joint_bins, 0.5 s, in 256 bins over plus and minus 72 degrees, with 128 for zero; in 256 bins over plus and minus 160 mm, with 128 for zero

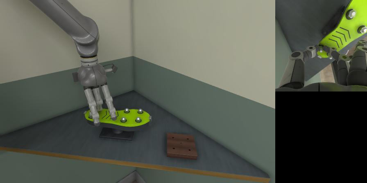R joints -74 49 -47 115 43 48 73, 455 279 103, 0 0 -100, -7 -100 0, 10, tips 0 -17 175, 30 117 164, 0 16 177, -30 111 167. Torso joints 876. Base. Camera 294 -288 461, 47 75 -47, 84 -54 -1

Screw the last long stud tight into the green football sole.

127 128 126 129 128 129 133 13 128 125 129 128 128 128 128 133 129 128 128 128 128 128 128 128
